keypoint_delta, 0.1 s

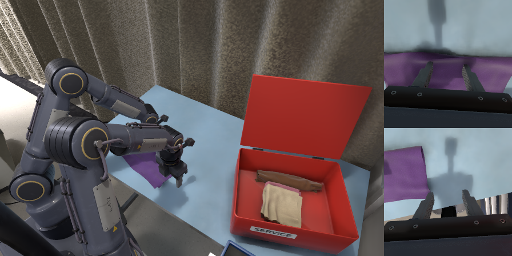R -71 781 495, 0 100 0, 73 0 -68, 54. L -168 847 673, 0 100 1, 73 1 -69, 56. Base. Camera 868, 0 72 70, 100 0 0

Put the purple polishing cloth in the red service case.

L500503500 B500500500
